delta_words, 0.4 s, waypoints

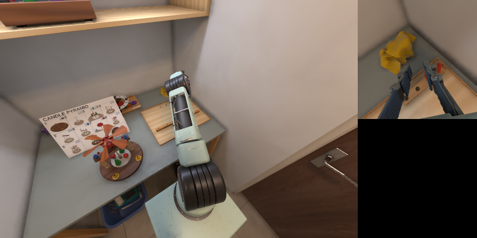R -2 626 954, -9 71 70, 99 2 11, 30. Base. Camera 789, 0 74 67, 100 0 0

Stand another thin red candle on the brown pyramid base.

R right 13 down 27 away 6 tipaway 1 cw 4
